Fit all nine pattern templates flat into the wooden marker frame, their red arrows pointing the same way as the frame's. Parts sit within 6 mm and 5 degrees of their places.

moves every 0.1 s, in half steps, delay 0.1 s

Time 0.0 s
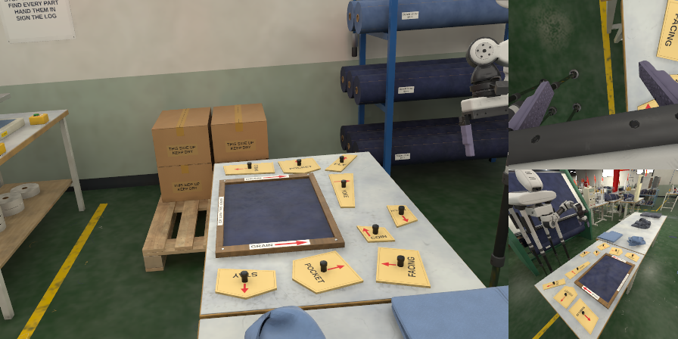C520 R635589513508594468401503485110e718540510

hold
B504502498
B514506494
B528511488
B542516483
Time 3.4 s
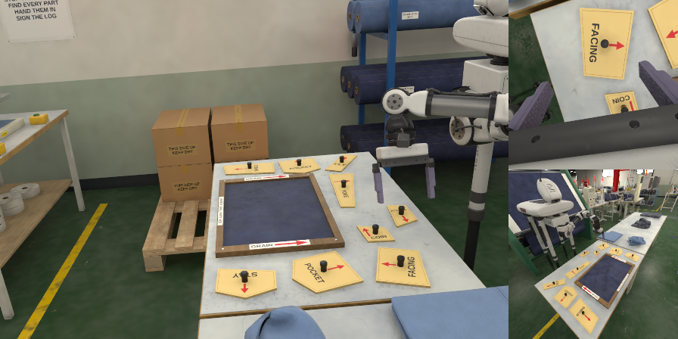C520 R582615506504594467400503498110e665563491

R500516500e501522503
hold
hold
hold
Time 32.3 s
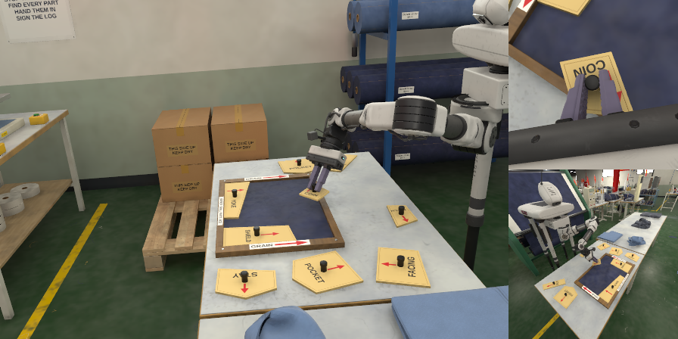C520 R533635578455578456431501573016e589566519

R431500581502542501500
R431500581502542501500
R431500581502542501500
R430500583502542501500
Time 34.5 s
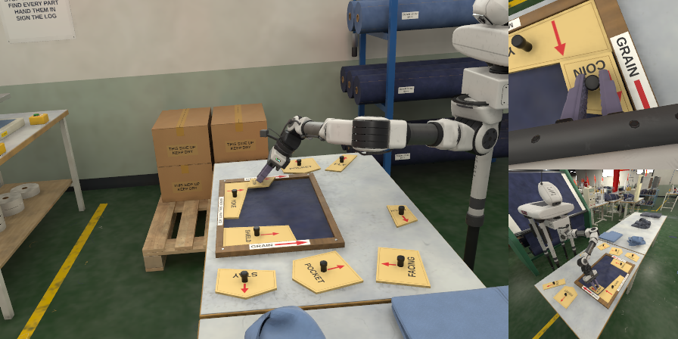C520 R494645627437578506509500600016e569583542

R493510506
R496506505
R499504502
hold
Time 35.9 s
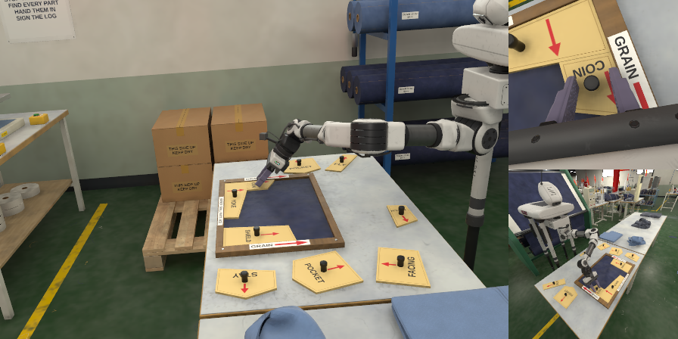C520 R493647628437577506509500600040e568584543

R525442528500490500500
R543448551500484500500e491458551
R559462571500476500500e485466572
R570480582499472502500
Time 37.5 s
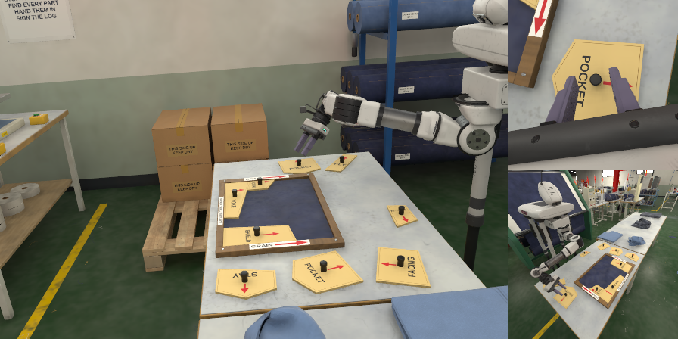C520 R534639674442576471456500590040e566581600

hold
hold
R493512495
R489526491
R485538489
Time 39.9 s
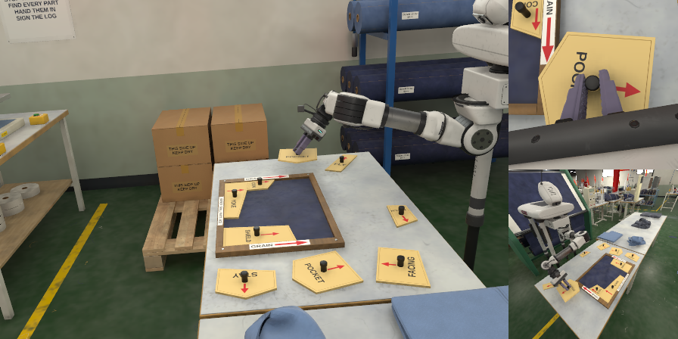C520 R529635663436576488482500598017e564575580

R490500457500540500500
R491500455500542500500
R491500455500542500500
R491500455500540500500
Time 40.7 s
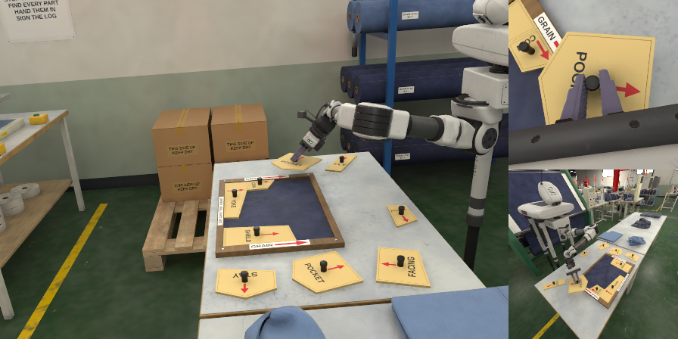C520 R525635645440576525538500593017e571575542

R491498455500540500500e543502425
R493498456500542500500
R491498455500542500500
R492500453500540500500
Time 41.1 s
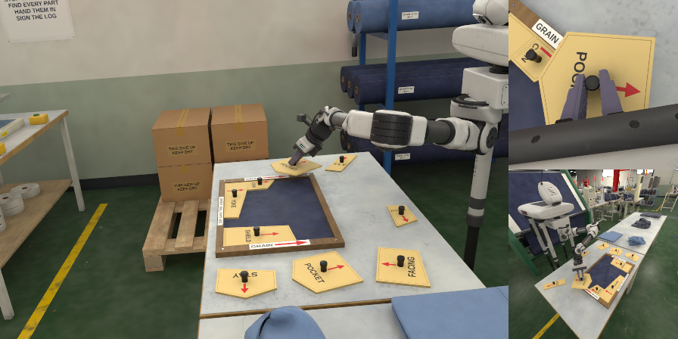C520 R524635636449576540562500578017e579576526

R492500453500540500500
R494506454500542500500
R493512456500542500500
R495522461500536500500
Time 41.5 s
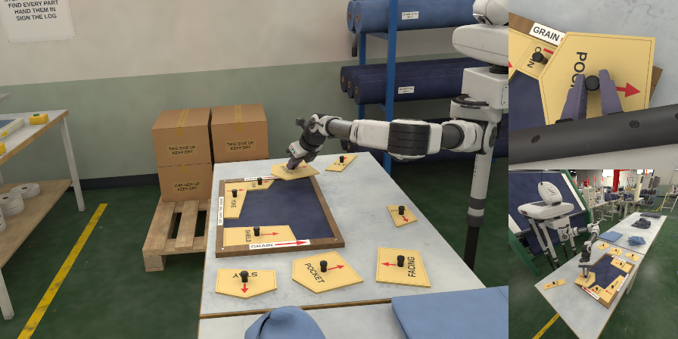C520 R522635627463576553582500558017e587580516

R496530468500530500500
R499534478499522502500
R497534486499512502500
R501522494
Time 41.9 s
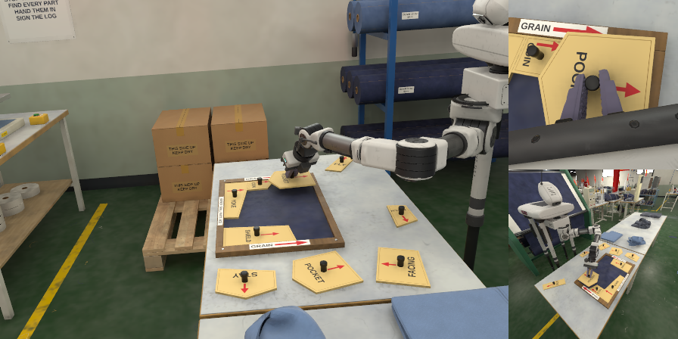C520 R521640620475576560592500539017e589591511

R499508497498502499500
hold
hold
hold
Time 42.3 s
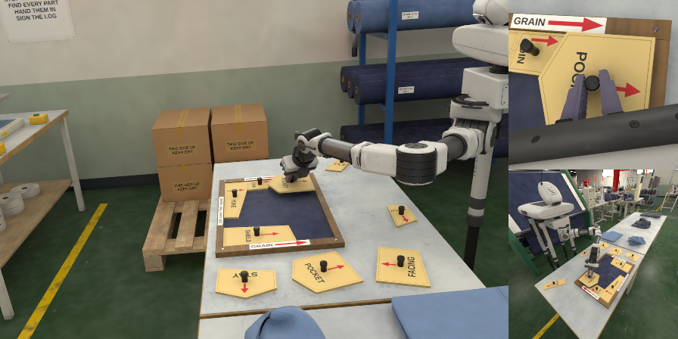C520 R521643620476576560593500537017e589593511

R502506501
R500512500
R500516500
R500516500502500501500
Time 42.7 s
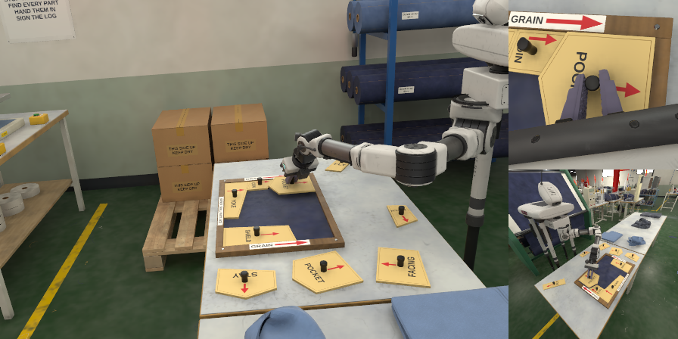C520 R521645620476576560593500537017e589593511

R504514506
R506510511
R504506510
R503506503
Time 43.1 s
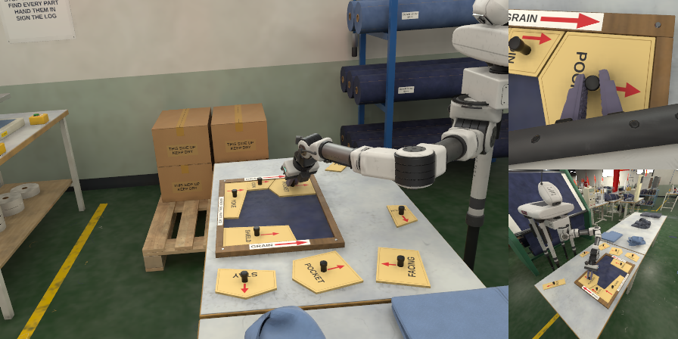C520 R522647621476576561593500537017e589595511

R502504501
hold
hold
R500500500500500500500
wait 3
R500500500500500500524
hold
hold
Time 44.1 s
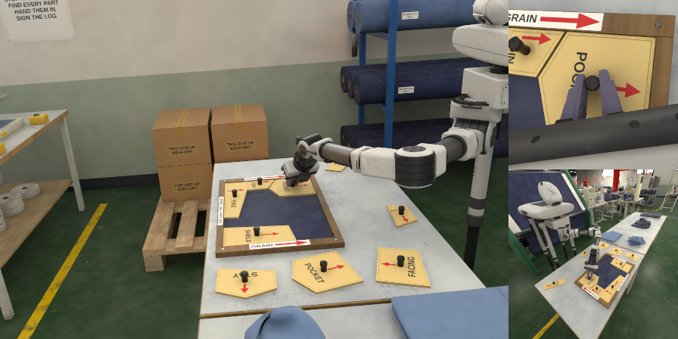C520 R522647621476576561593500537017e589595511

hold
hold
hold
R500494500
R501482503
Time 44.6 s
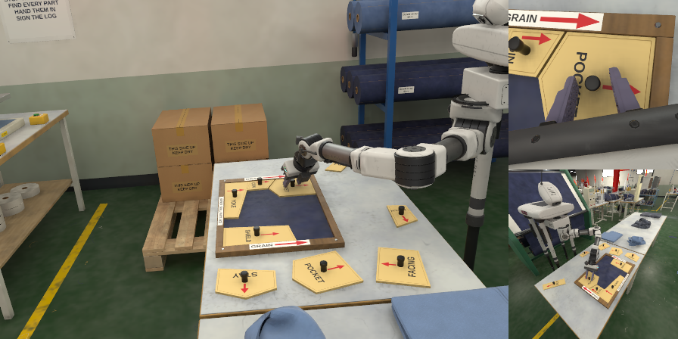C520 R522647621476576561593500537041e589595511

R508464508498498499500
R522450520498490499500
R536446537498482499500
R553456555500474500500
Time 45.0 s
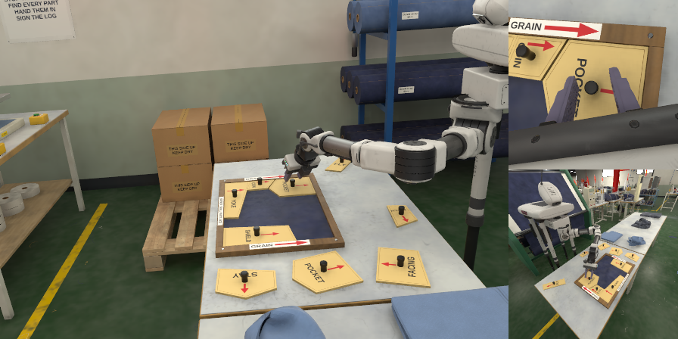C520 R523641623475576559592500539041e589590512

R565474567500468500500
R572490572501464498500e474436550
R572496572499462497500e462456564
R572500572499462497500e451476575
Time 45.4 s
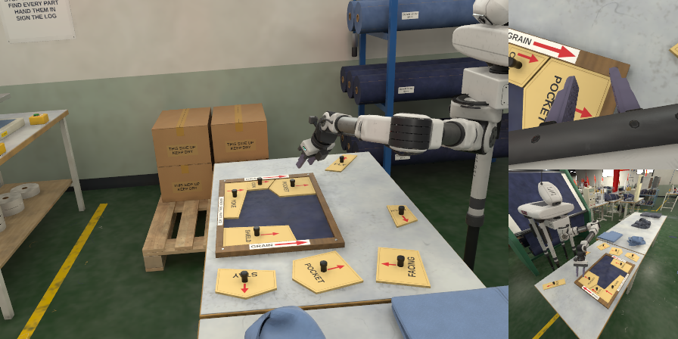C520 R536635635463577553582500557041e586574519

R572500572498462499500e445482589
R573500573501462498500e443486604
R573500573501462498500e441500618
R572500572501462498500e441522629
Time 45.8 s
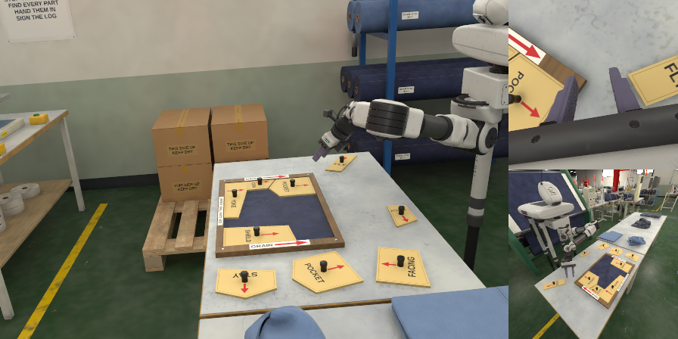C520 R550635649451577541565500576041e576570536

R573502573498462499500e448520643
R573502573498462499500e465502655
R571504569498464499500
R562510559501470498500
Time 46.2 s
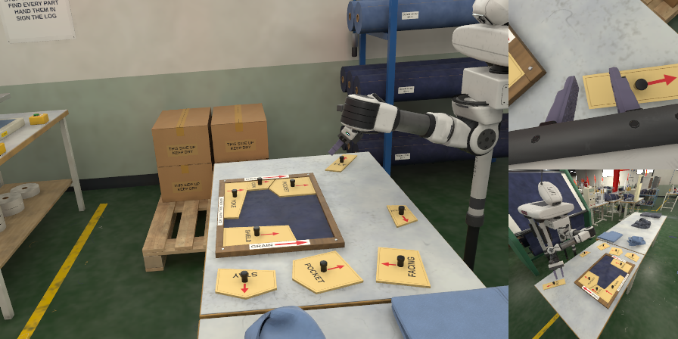C520 R565635663443578527543500590041e566572564

R548518546501476498500
R531522530500484500500
R518518519498490499500
hold
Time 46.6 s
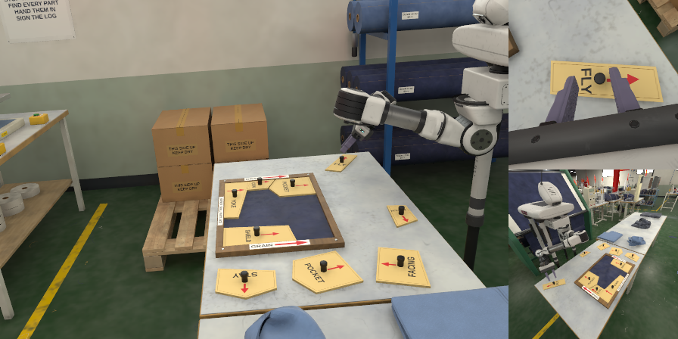C520 R576638673440578517526500596041e565574586

R502504501
hold
hold
R493512501
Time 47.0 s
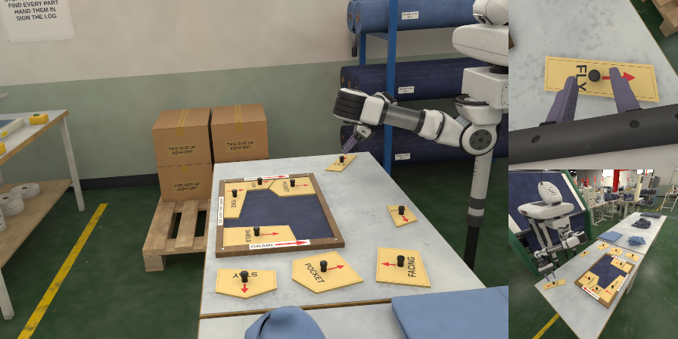C520 R576639674440578515524500597041e565574589

R486526503
R481538505
R481540503502500501460
R488534502
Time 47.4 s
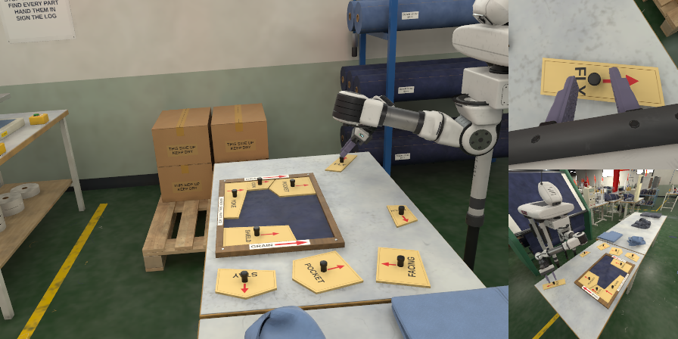C520 R574644674440579515524500597041e565577589

R496528500500500500500
R499516502
hold
hold
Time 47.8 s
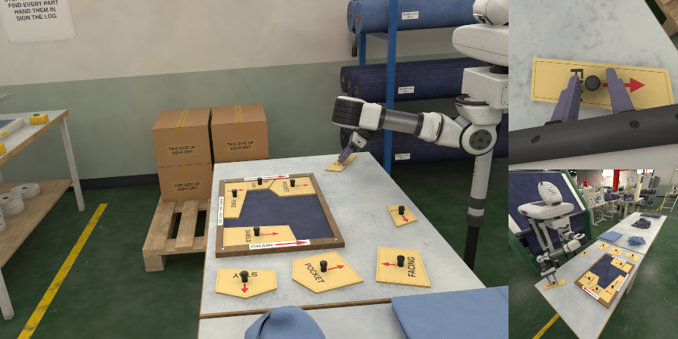C520 R573649675440578515525500597025e564580589

hold
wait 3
R498482499
R497462497500502500500
R486440481500506500500
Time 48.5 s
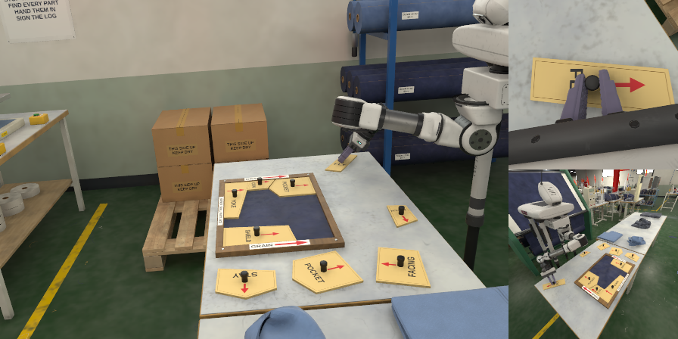C520 R573649675440578515525500597016e564579589

R474432463500510500500
R455446437500516500500
R443466419500522500500
R434486409500524500500
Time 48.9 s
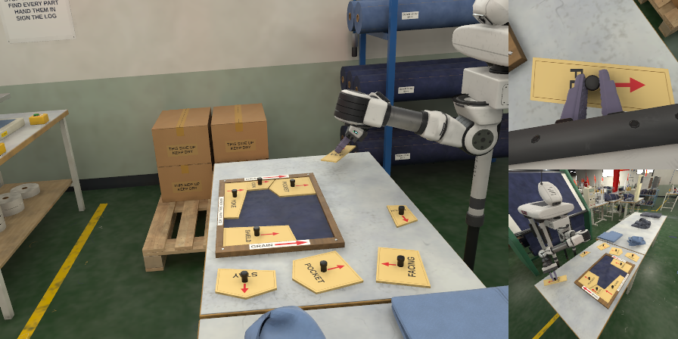C520 R568637668441578519531500595016e565573575

R433494406500524500500
R431498406500524500500e547506348
R431500406500526500500e558510353
R433500406500526500500e566514365
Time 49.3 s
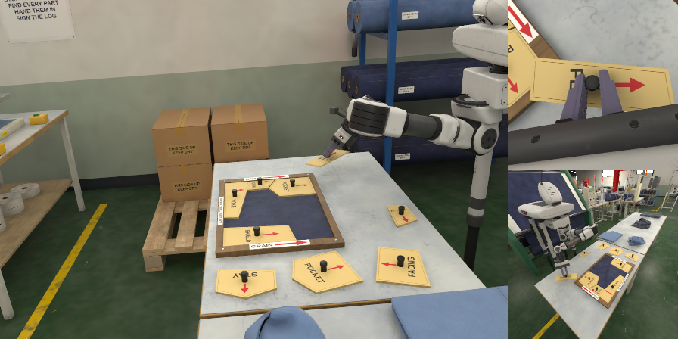C520 R554635650445579529547500588016e571573544

R433500406500526500500e571516380
R432500404500524500500e574512397
R432500404500524500500
R433500406500526500500
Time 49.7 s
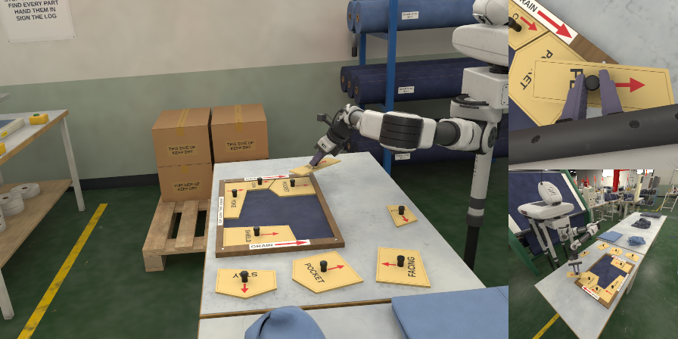C520 R540635631451579538562500579016e585576519

R433500406499526502500
R431500406499526502500
R432500404500526500500
R434500405500526500500
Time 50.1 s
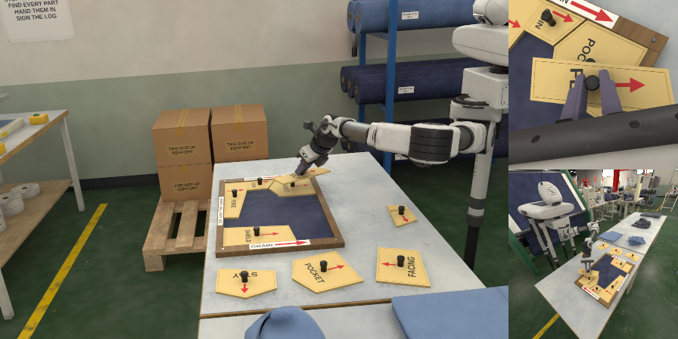C520 R527635612459578546574500567016e597580506

R434500405499526502500
R433500406499526502500
R433500406499526502500
R433500406500526500500
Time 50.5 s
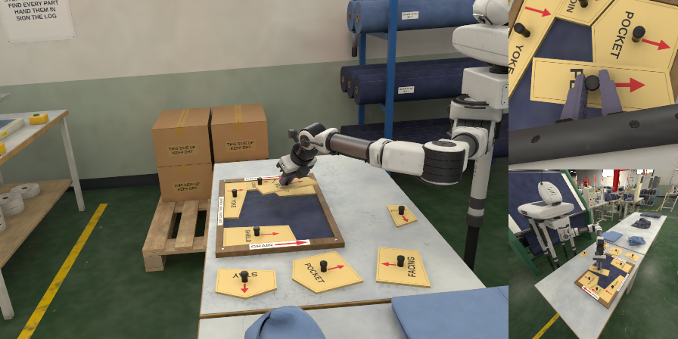C520 R513635593467578553585500553016e601591501

R434502405498526499500
R433504406497526501500
R435508407499524502500
R443520419499520502500
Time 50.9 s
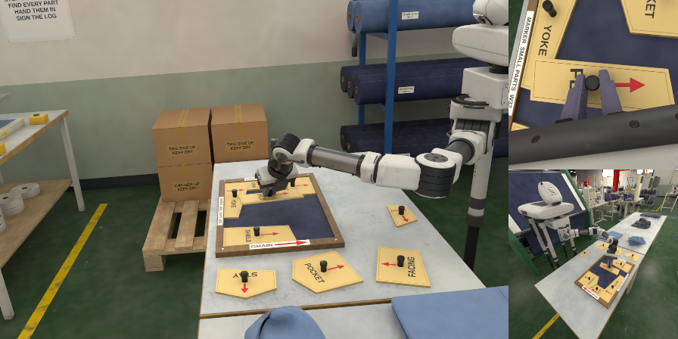C520 R499635574478578558593499536016e596598504

R456532436499516502500
R471538461497510501500
R484532480498506499500
R494520493
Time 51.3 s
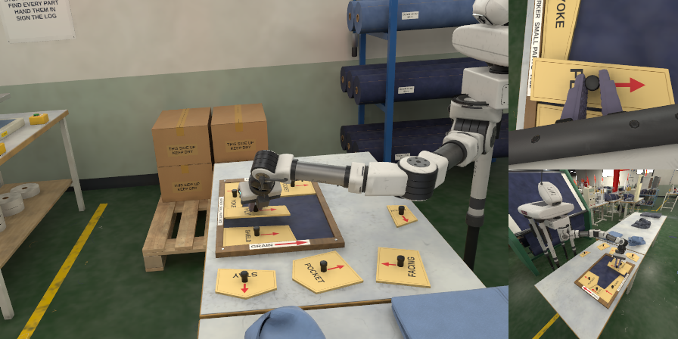C520 R490640561484578560597500525016e589602511

hold
hold
hold
R502504501
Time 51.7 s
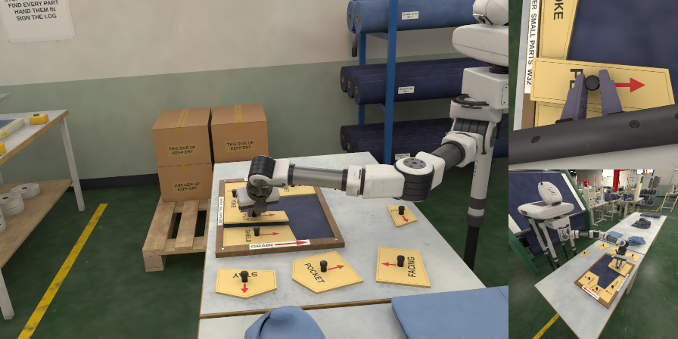C520 R489643560485579560597500524016e588603512

R502510501502500501500
R503518499
R501518498
R497514497
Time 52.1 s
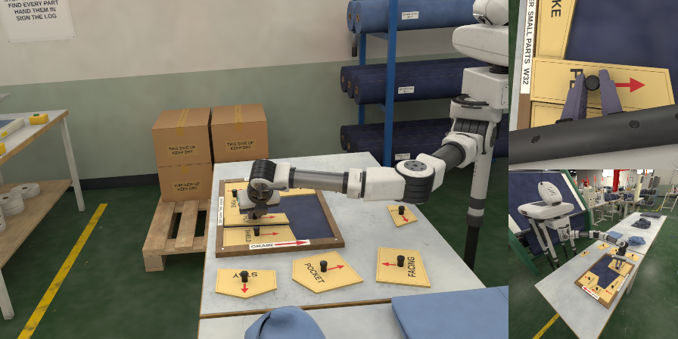C520 R490645560485578561597500524016e588605512

R493510495
R495508496
R498506499
hold
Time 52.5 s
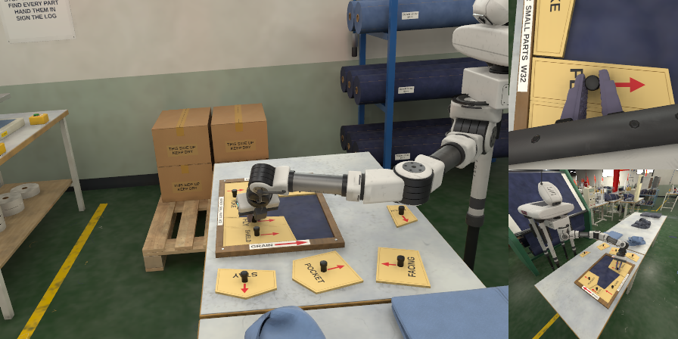C520 R489647560485578561597500524016e588606512

hold
R500504500500500500524
hold
hold
hold
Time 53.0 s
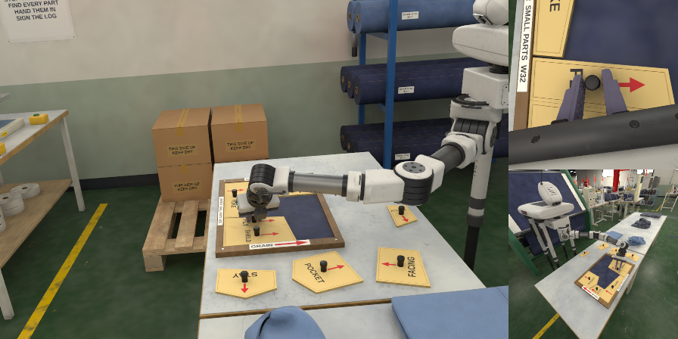C520 R489647559485578561597500524030e588606512

hold
hold
R498494499
R499476497
R498454484500494500500
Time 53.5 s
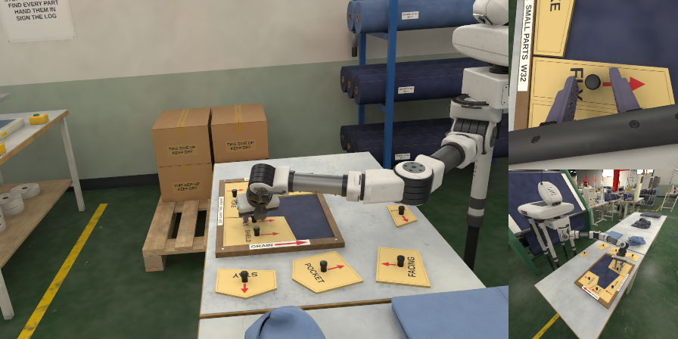C520 R489647559485578561597500524040e588606512

R498440460500484500500
R497444431500474500500
R495464409502464501500
R495482394502460501500
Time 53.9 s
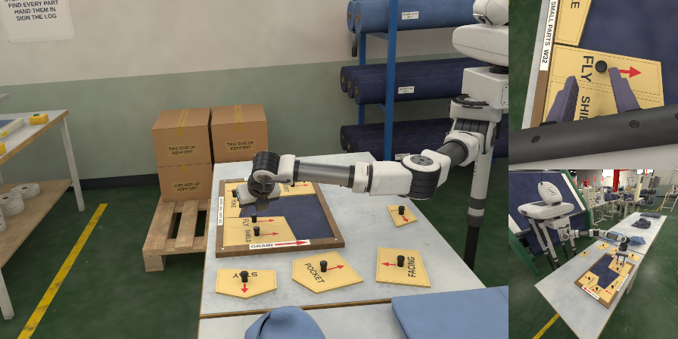C520 R488636550478578558593500536040e591601509

R495494389504458502500
R495498389501458503500
R495502389501458503500
R494500391502460501500
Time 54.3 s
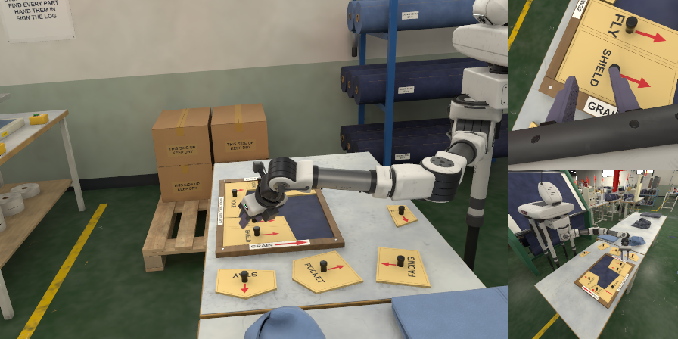C520 R487635528461577551579500561040e600600502

R495502389502460501500
R494502391501458503500
R495502389501458503500
R496504396501462503500
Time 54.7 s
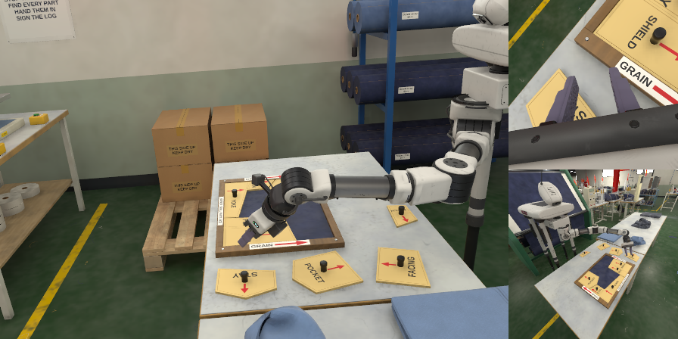C520 R485635506447576538558500581040e606599498

R498510408499466502500
R497516429499472502500
R496520453499482502500
R498518475500490500500
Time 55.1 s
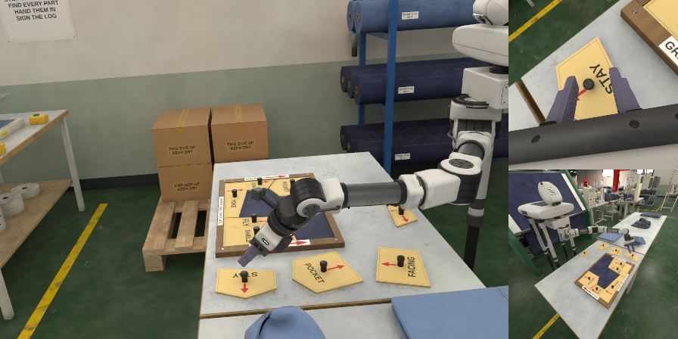C520 R485637489439575526539500592040e608599496

R500510489
R501502498
hold
hold
R494514504
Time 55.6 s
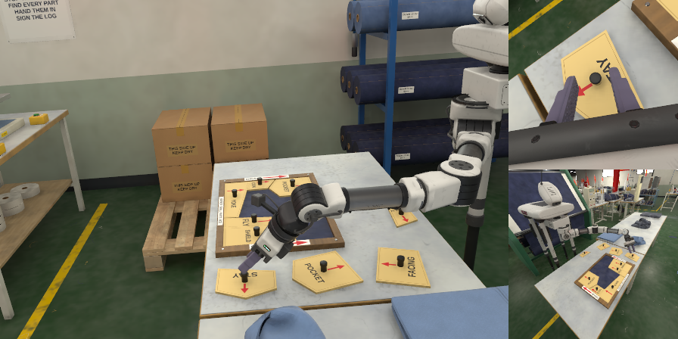C520 R485639486438575524537500593040e609600496

R487526505
R484538506
R484538506500500500460
R491536505
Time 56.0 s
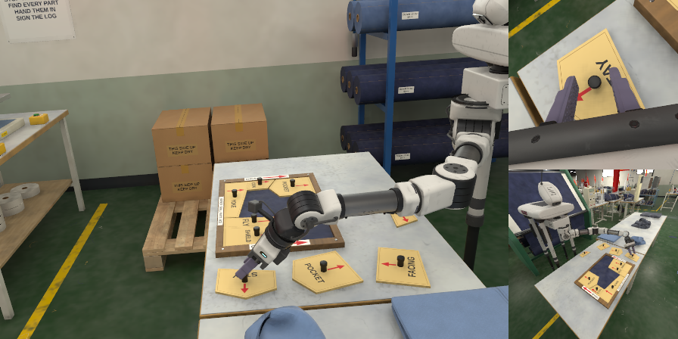C520 R482644487438575524537500593040e606602498

R495528502
R498516499
hold
hold
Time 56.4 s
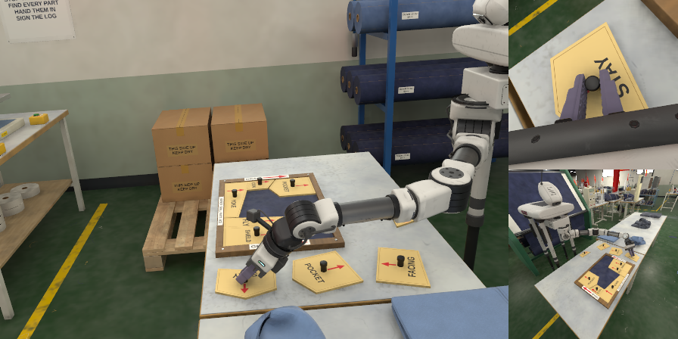C520 R481649488438575524537500593017e605605499

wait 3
R501482503
R500462504500498500500
R500438520500490500500
R502432540500482500500
